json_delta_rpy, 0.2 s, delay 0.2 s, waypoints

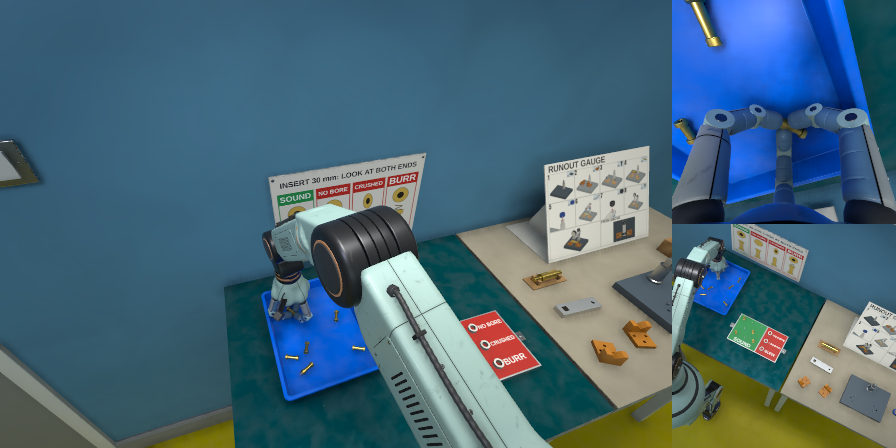R 585 126 4, -3 -1 -100, 85 53 -3, 8, tips 0 -10 133, 11 7 133, -10 6 133. Base. Camera 54 184 732, 74 -24 -63, -31 -95 0

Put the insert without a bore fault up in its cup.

{"arm": {"position": {"x": -0.1, "y": 0.0, "z": -1.3}, "rotation": {"roll": 0.0, "pitch": 0.1, "yaw": 0.0}, "grip": 0.00, "thumb": {"thumb_x": 0.0, "thumb_y": 5.0, "thumb_z": -5.0}, "index": {"index_x": -9.0, "index_y": -6.0, "index_z": -7.0}, "middle": {"middle_x": 10.0, "middle_y": -6.0, "middle_z": -7.0}}}
